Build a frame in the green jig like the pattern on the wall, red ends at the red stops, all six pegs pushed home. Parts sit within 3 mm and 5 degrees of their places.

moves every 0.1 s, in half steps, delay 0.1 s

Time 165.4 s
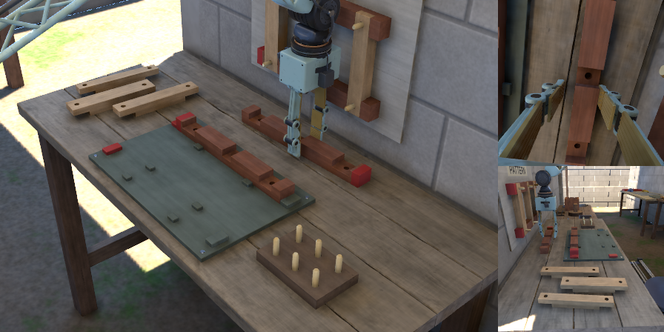C536 R540721584500600500575500566056e465572519

R498500500500500500460
R500500500500500500490
R500500500500498500490
R500498500500498500490
R500490500
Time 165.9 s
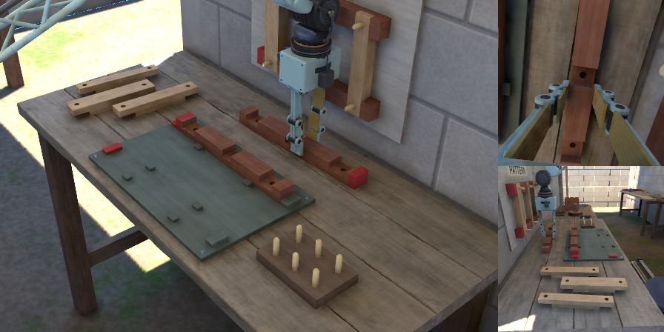C536 R540721584500600500575500566043e465571519

R498480500500500500500
R491462496500504500500
R479448486500510500500
R459436475500528502500
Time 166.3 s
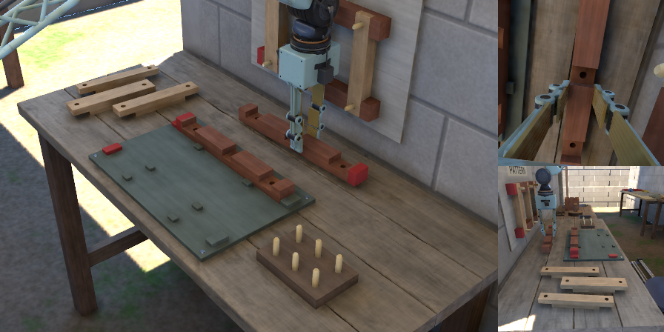C536 R539718584500600500575500566043e464568518

R440436469500546502500
R432456467500558502500
R432476469497564503500
R433492471497568505500
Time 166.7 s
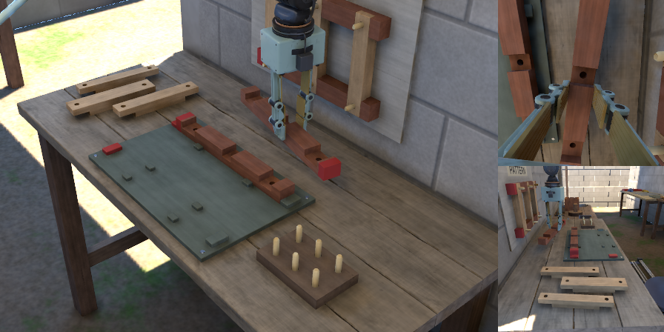C536 R528706578502600502592497540043e456550514

R434496473499568506500
R436496474499566504500
R437498472499566504500
R439498472499566504500
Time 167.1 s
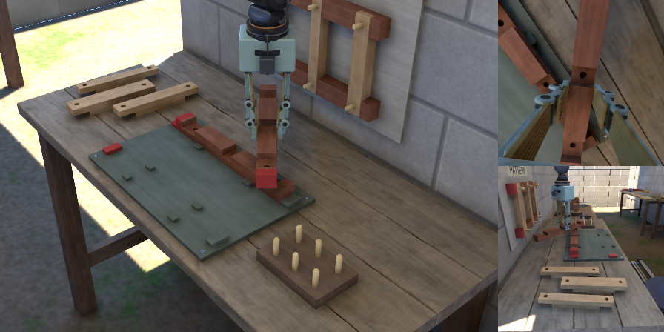C536 R514705572502600501599498490043e449541512

R439498472499566504500
R436496474499566504500
R434498473499568504500
R436498474499568504500
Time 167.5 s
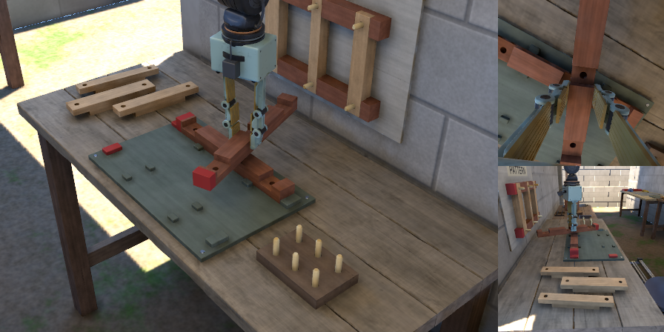C536 R500705565501600501579500438043e441531510

R439498472499568504500
R439498472499566504500
R436496474500566502500
R436498474498566501500
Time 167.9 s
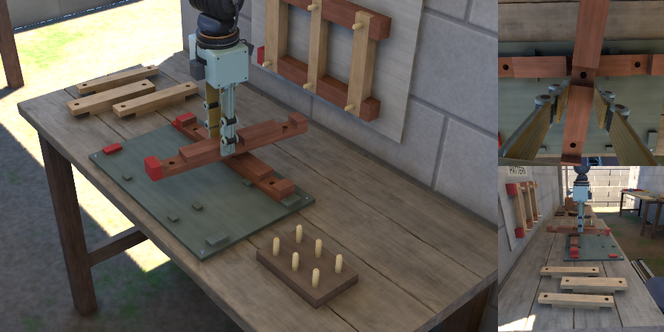C536 R488705560501600501544500410043e437527509

R436496474498566501500
R439498472499566504500
R439498472499566504500
R437496472500568502500
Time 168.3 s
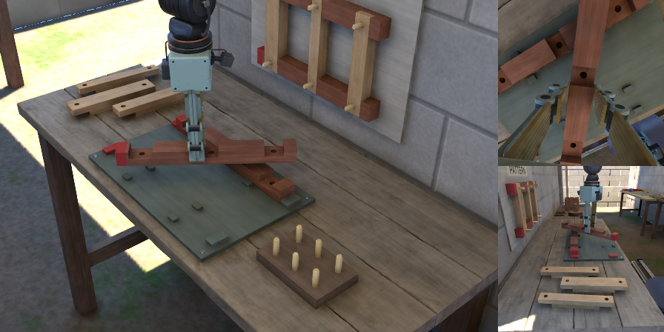C536 R475705555501600500495500400043e431521508

R436498474500568502500
R438502474500566502500
R442508475499562504500
R450516477497552503500
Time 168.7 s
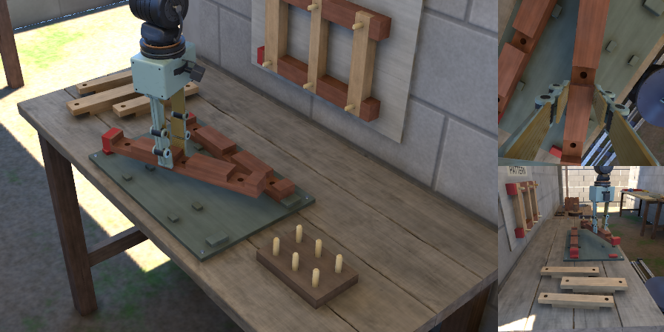C536 R462706549501600501447501415043e425516507

R459524482498542501500
R474528489500526502500
R487524495500512500500
R497512497
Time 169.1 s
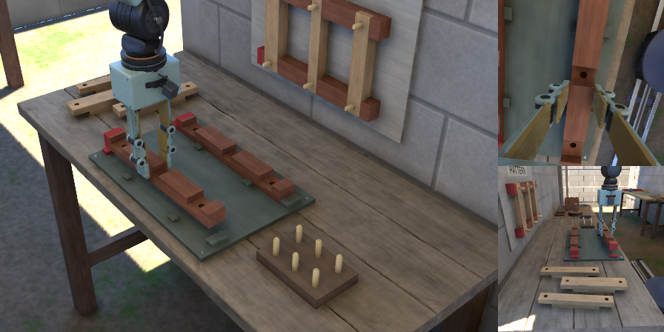C536 R453711546500600500423500437043e423517510

R500502500
hold
hold
R500502502
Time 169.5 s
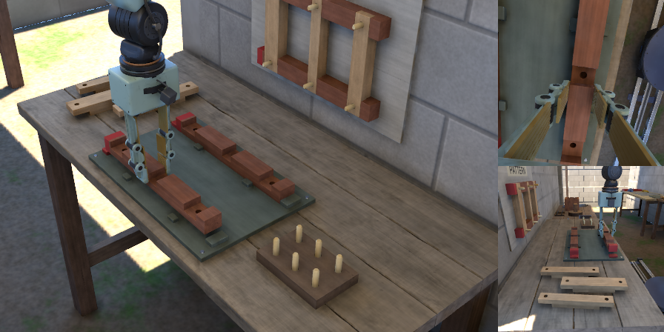C536 R452713545500600500422500437043e424519511

R500508502
R500512502
R500514500
R500514498
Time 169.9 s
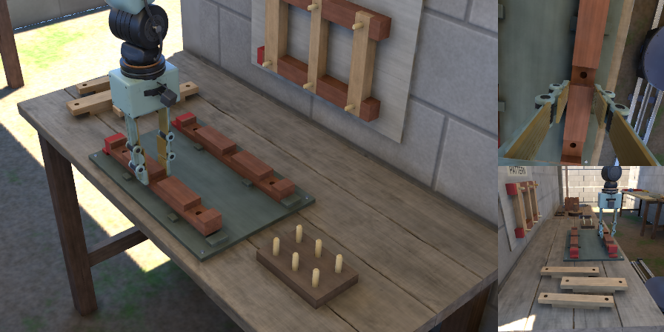C536 R452715546500600500422500437043e425521512

R500514498
R500510500500502500500
R500508502
R500504500
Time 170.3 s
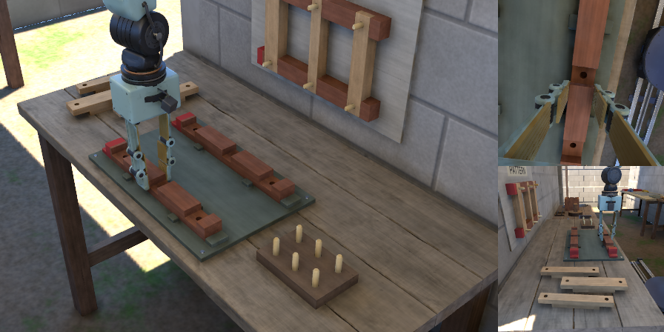C536 R452718545500600500422500438043e426522514

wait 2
R500504500500500500528
R500502500
R500500500
R500496500
